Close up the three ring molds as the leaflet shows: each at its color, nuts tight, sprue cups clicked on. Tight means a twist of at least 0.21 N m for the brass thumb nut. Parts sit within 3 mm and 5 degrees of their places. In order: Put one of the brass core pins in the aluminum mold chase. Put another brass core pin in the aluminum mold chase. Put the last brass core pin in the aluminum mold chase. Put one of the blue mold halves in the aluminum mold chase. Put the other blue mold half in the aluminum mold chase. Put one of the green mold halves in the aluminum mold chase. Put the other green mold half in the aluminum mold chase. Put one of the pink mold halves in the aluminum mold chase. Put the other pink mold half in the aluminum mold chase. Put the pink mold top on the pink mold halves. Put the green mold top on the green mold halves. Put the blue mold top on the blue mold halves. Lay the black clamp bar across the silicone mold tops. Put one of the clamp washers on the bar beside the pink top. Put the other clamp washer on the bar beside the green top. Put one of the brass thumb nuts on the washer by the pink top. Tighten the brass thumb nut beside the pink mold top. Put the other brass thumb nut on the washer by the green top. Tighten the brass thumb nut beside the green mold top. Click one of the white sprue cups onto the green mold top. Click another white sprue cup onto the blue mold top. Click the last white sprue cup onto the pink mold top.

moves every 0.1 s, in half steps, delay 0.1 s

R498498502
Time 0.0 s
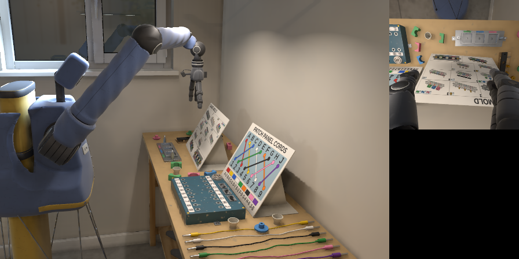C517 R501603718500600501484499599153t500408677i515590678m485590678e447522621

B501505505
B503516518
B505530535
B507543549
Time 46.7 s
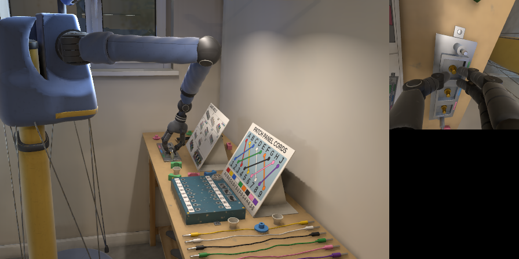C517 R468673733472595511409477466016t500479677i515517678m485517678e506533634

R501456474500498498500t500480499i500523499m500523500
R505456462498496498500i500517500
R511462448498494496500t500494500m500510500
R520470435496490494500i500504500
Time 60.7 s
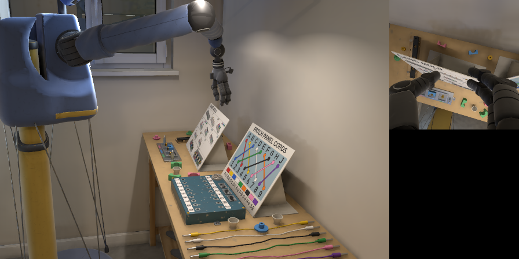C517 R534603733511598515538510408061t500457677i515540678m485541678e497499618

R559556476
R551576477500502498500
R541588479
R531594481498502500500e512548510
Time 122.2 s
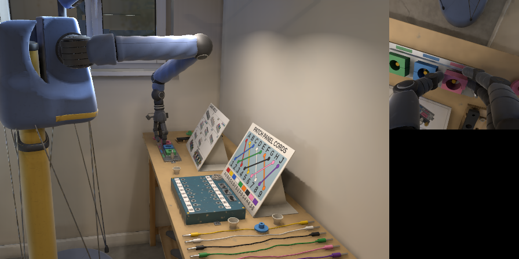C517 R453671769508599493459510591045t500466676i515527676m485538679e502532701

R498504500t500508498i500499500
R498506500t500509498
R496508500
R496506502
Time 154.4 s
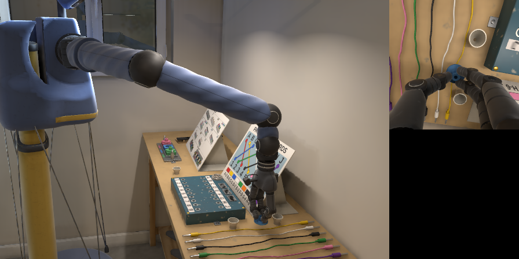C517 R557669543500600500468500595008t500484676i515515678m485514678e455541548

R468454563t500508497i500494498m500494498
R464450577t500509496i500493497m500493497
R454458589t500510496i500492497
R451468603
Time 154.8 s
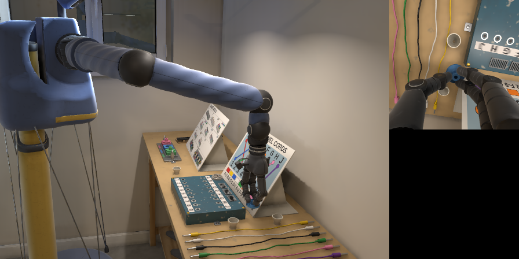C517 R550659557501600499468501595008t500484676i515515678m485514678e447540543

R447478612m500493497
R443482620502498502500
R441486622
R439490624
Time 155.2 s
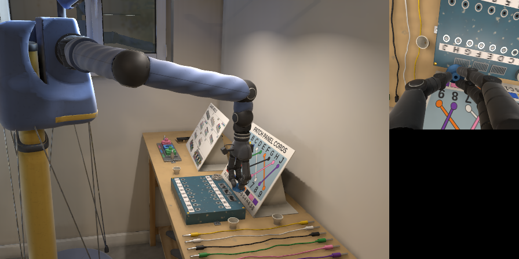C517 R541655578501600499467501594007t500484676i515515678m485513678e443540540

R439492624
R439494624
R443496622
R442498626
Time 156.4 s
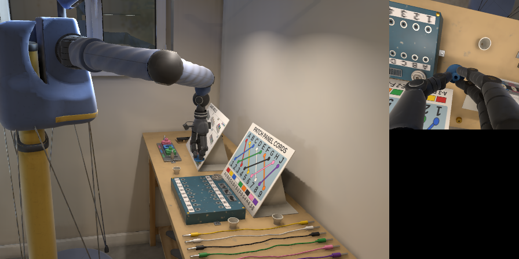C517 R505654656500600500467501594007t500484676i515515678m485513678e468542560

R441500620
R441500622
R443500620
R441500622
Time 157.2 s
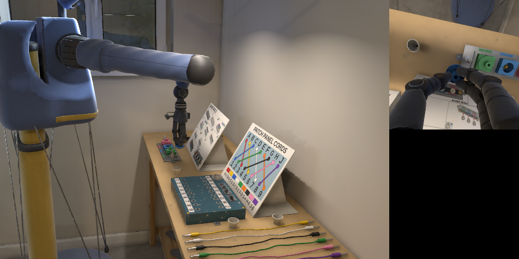C517 R480656712500600500467500594007t500484676i515515678m485513678e498549607

R445508618502500500500e542412655
R449510609
R455512601
R462514585
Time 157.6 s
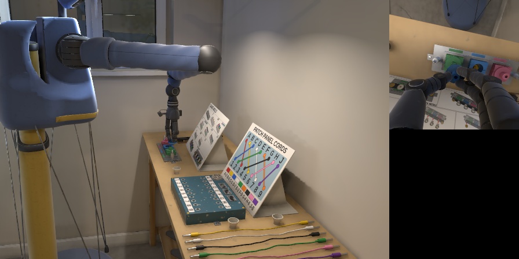C517 R470658734500600500467500594007t500484676i515515678m485513678e507542639

R474514559
R481514543t500509497i500493498m500494498
R487516528
R490514516
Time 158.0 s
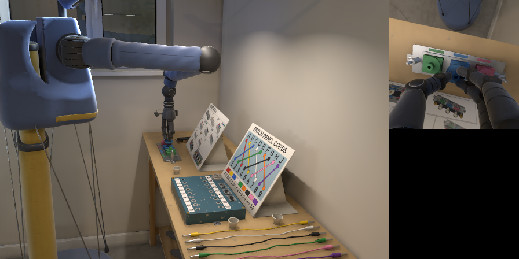C517 R464662749500600500467500594008t500484676i515515678m485514678e508544657

R494512508t500507497i500494498m500495498
R496506504
R498502502
hold
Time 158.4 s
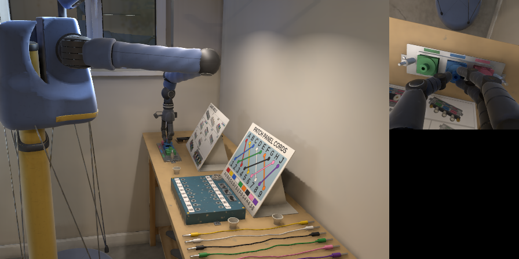C517 R463665750500600500467500594008t500484676i515515678m485514678e508546659

R498498500
Re501420528
Re501422528
Re501422528
Re501422528
Re501422528
Re501422528
Re501422528
Re501422528
Re501420530
R498500502
Re501422530
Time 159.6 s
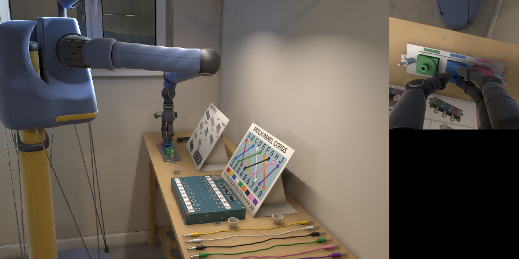C517 R464665750500600500467500594008t500484676i515515678m485514678e508547659

Re501420530
R496496500
Re501420528
hold
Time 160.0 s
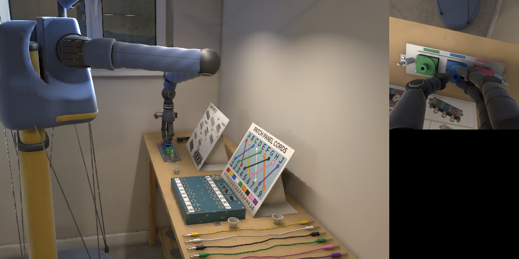C517 R464665750500600500467500594008t500484676i515515678m485514678e508547659

Re501422528
Re501420530
Re501420530
Re501420530
hold
R498502500e500490500
R498504500e500478506
R498504500e500478506
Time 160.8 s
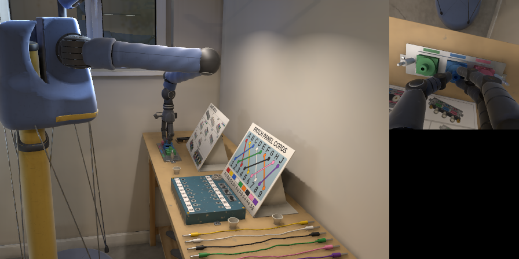C517 R464665750500600500467500594008t500484676i515515678m485514678e508546660

R496504502e500490502
R498502500e500498496
R498500500
R498502500
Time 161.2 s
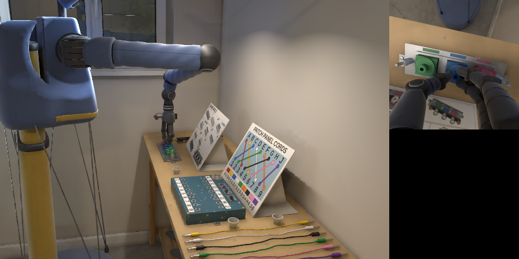C517 R464667750500600500467500594008t500484676i515515678m485514678e508542661

R496504502
R496504502
R496504502
R498506502
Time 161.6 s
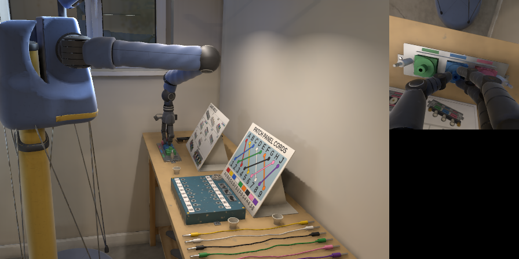C517 R464668750500600500467500594008t500484676i515515678m485514678e508543661

R498504500
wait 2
Rt500506498i500495498m500496499
Rt500502499i500498499m500499499
Rt500499500i500501500m500501500
Rt500498500i500502500m500502500
Rt500496500i500503500m500503500
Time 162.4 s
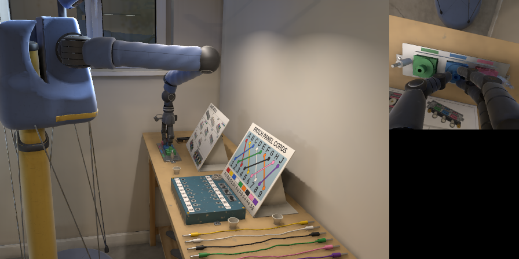C517 R464669750500600501467499594010t500484676i515516678m485515678e508544661

Rt500495500i500505500m500505500
Rt500492500i500507500m500509500
Rt500492500i500508500m500509500
R496500502t500497501m500508501
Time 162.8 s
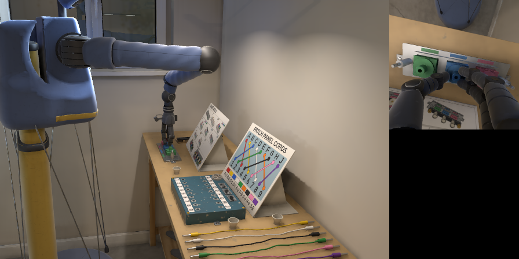C517 R464669750500600500467500594020t500477676i515520677m485519677e508544661

Ri500505501m500506501
R496498502t500501500i500504501
R498488502
R498476502t500495500i500508501m500509501
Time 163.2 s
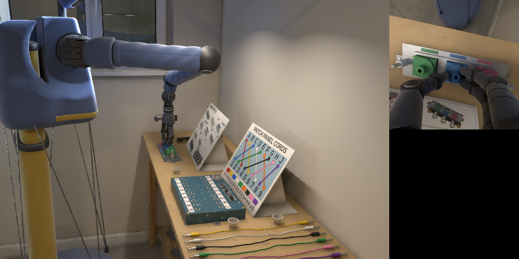C517 R464669750500600501467499594026t500476677i515524677m485524678e508544661

R500470508t500489500i500510500m500510500e502460506
R505470520i500507500m500507500e499440526
R511472538m500503500e497452536
R519476553e497480534
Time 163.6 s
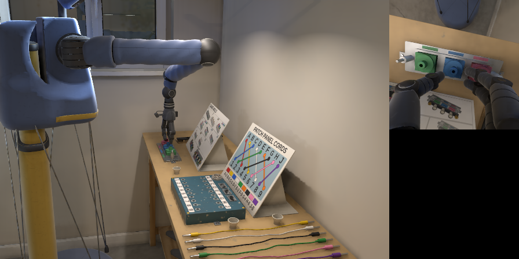C517 R465663753500600501466500594045t500466677i515533678m485534678e508536664

R528476573e495488548
R534474585500502500500e494484558
R537472593
R541474593500502500500
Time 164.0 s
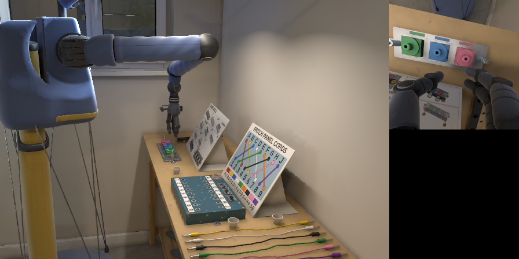C517 R471659767500600500467500594047t500465677i515533678m485534678e507531675

R547478593
R551482593500504498500
R553488589e486496562
R557490588502502498500e482496567
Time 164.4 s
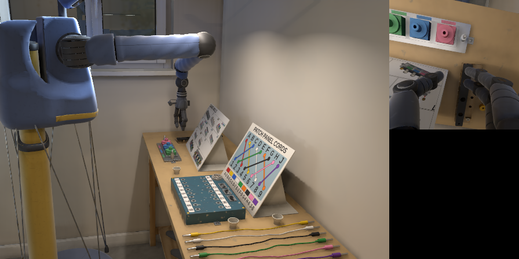C517 R483654789499600499469500595047t500465677i515534678m485534678e505530690

R560494584502502498500e482500563
R562500580
R568508572500502498500
R570514560
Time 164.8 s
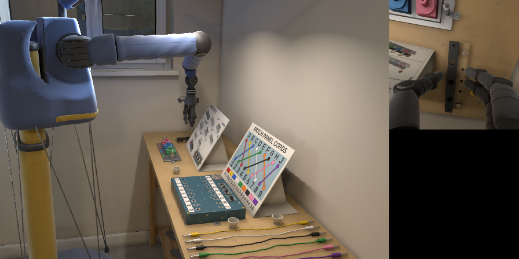C517 R497654807499600500470500595047t500465677i515534678m485534678e501529705

R565520540502502498500
R559526518e491520524
R554534498
R550540487
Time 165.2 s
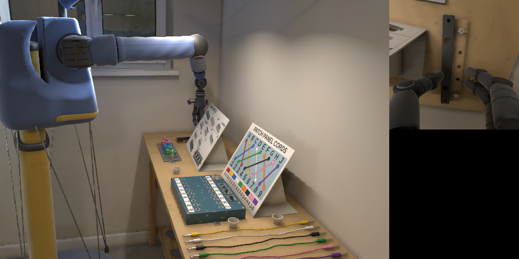C517 R509658814499600499471500596047t500465677i515534678m485534678e497533714

R540538483
R532530485
R518524492
R506520496500502498500
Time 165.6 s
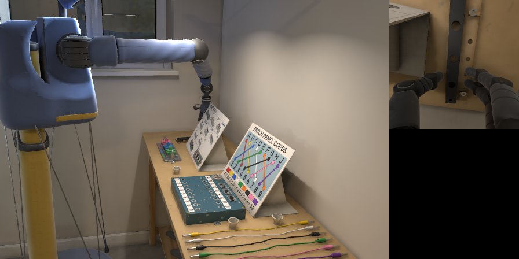C517 R520667811499600500471500596047t500465677i515534678m485534678e498538713

R500512500
R498506502
R498502500
hold
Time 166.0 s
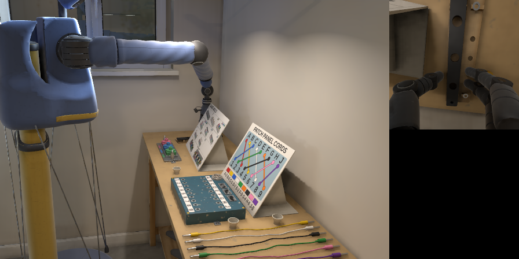C517 R520670811500600500472500596047t500465677i515534678m485534678e497541714

hold
hold
R496504500
R498512500
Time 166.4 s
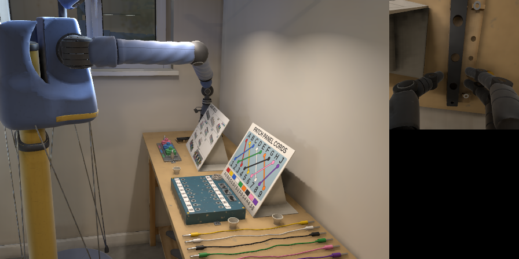C517 R521670811500600500472500596047t500465677i515534678m485534678e498541713

R498520500
R498522500
R498520500
R498514500
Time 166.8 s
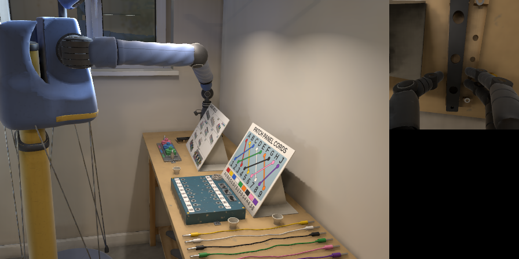C517 R521675811500600500472500596047t500465677i515534678m485534678e497544714

hold
hold
Rt500504500i500496500m500495500
Rt500505500i500495500m500494500
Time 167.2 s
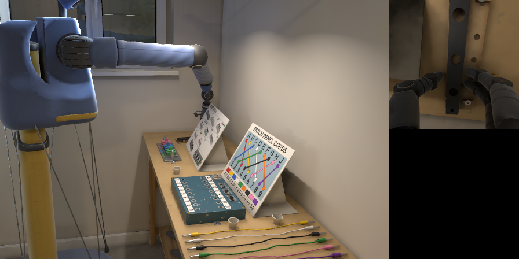C517 R521677811500600500472500596047t500465677i515534678m485534678e497545714

Rt500505500i500495500
Rt500505500i500495500m500494500
Rt500505500i500495500m500494500
Rt500505500i500495500m500494500
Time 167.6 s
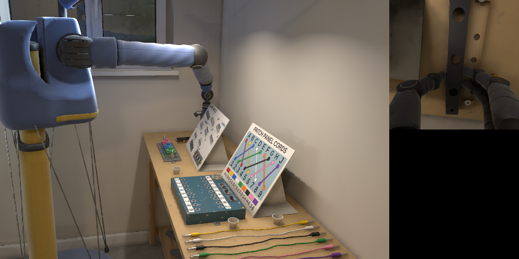C517 R521677811500600500472500596034t500471677i515528678m485527678e497545714

Rt500499500i500495500m500499500
Rt500505498i500496499m500495498
Rt500515495i500490497m500488496
Rt500524491i500484494m500483494
Rt500525490i500483493m500482493
Ri500482493m500480493
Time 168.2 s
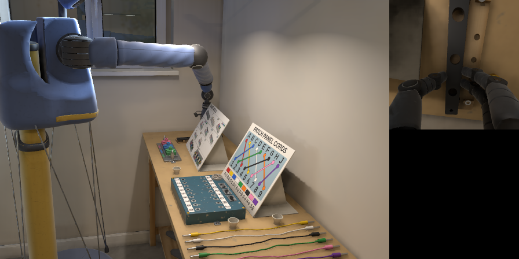C517 R521677811500600500472500596029t500474676i515525678m485524678e497545714

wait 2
R496486500
R496474500
R492462502e498478502
R484458502500498500500
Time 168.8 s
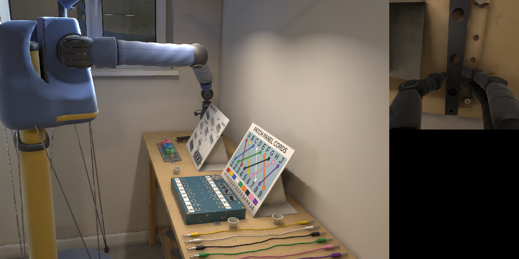C517 R521675810500600500472500596028t500474676i515524678m485524678e497544713

R466460503500492500500
R450464501500486500500
R432460502500470502500
R422460500498456502500
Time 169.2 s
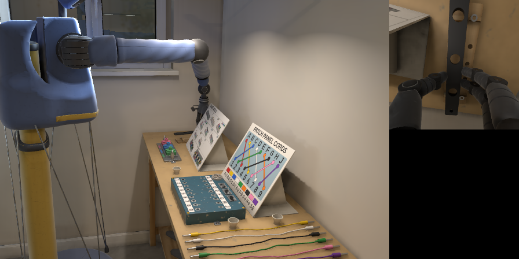C517 R516668811500600500468500595028t500474676i515524678m485524678e498537712

R418462490498450500500e498458500
R419470476498450500500e502460490
R421476458498448502500e507464474
R420486440498444504500e511472464
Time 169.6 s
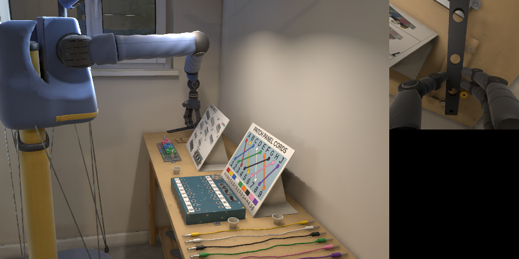C517 R498659809501600500436500577028t500474676i515524678m485524678e499528710

R426494428498442504500e513474456
R432498420498442502500e513476454
R434502416498440502500e513478452
R438504416498440502500e511480454
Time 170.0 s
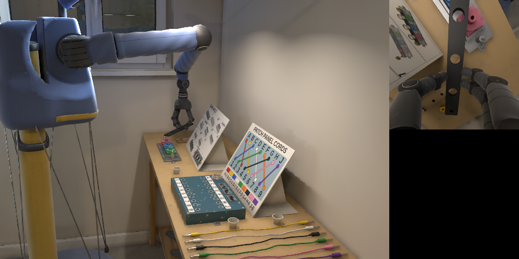C517 R482658794500600500410500543028t500474676i515524678m485524678e501521700

R438506414498440502500e511482452
R444506414498442502500e509486456
R450506421498450502500e509490458
R460506431498460502500e507496464
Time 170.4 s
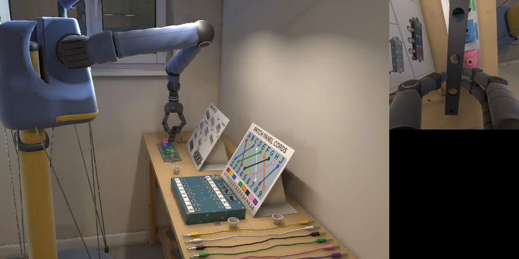C517 R469659775500600500400500500028t500474676i515524678m485524678e503516690

R470506445498474502500e507500468
R477506459498488502500e505504476
R483510474
R490512486498498500500
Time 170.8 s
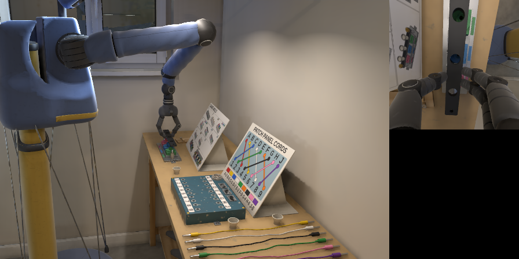C517 R462661763500600500402500479028t500474676i515524678m485524678e504515684

R494510494
R496506500
R498502500
hold
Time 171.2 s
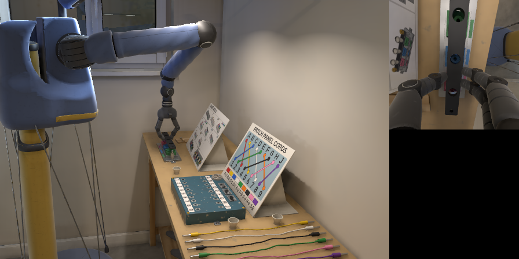C517 R461664761500600499402499478028t500474676i515524678m485524678e505517684

hold
hold
R496500502
R496502504
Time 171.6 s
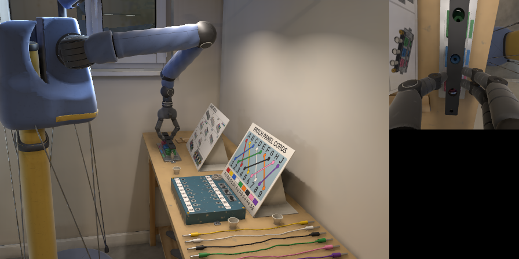C517 R461664761499600499402499478028t500474676i515524678m485524678e505518684

R496504504
R498504504
R498502502
R496502502
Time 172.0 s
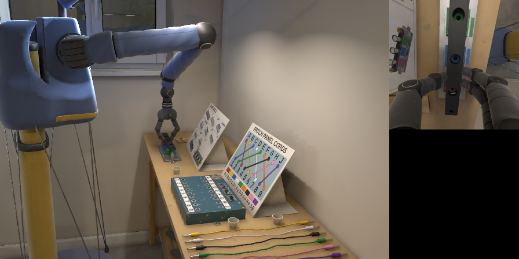C517 R461665761499600499402499478028t500474676i515524678m485524678e505519684

R496502500
R498502500
R498502500
R498502502
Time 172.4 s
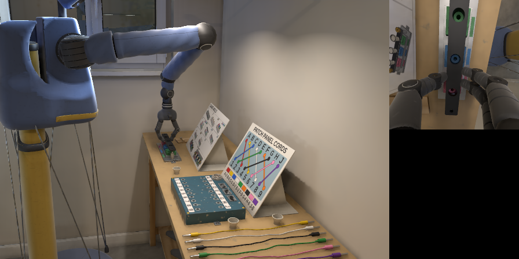C517 R461666761499600499402499478028t500474676i515524678m485524678e505520685

R498504502
R498506500
R496508500
R496508502
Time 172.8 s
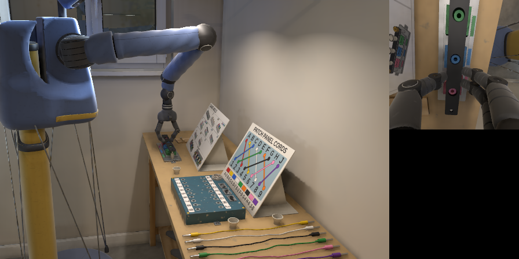C517 R461668761499600499402499478028t500474676i515525678m485524678e505521685

R498508502
R498508500
R496504500
hold
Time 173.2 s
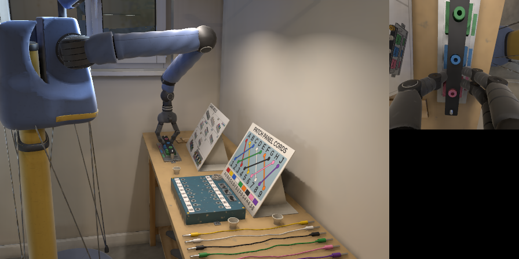C517 R461670762499600499402499478028t500474676i515524678m485524678e505523685

hold
Rt500512496i500490497m500490497
Rt500501500i500499500m500499500
Rt500499500i500502500m500501500
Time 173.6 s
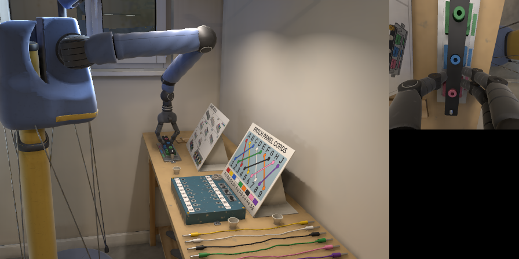C517 R461670762499600499402499478028t500474676i515525678m485524678e505523685

Rt500498500i500503500m500503500
hold
Ri500502500
Rm500502500
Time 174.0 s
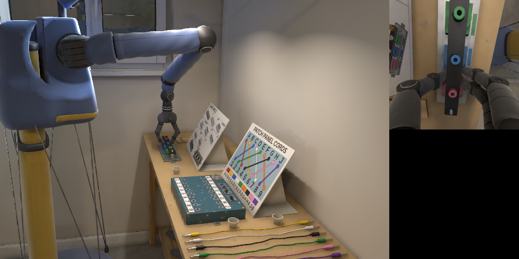C517 R461670762499600499402499478033t500470676i515526678m485526677e505523685

Ri500502500m500503500
R496494500m500503501
R496482500i500502500
R498466504e500474490
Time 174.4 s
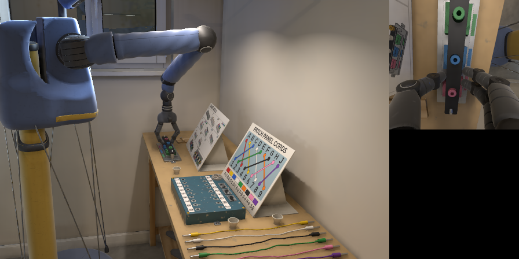C517 R461670761499600499402499478035t500470676i515528678m485527677e505523685

R500454506e498464490
R502452512e496466496
R505458522500502500500t500499500e496474500
R507470528
